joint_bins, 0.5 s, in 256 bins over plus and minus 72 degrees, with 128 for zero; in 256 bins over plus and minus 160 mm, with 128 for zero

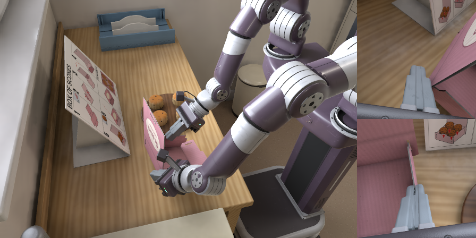R joints -22 10 85 64 24 -28 168, 519 -53 77, 74 9 -67, 12 -99 0, 1. L joints 7 46 36 65 86 43 44, 606 103 98, 43 -64 -64, -83 -56 0, 0. Torso joints 704. Base. Camera 683 579 803, -21 -68 -70, -96 29 1

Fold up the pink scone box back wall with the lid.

132 147 95 134 153 157 100 0 126 138 133 118 147 120 120 0 128 128 128 128
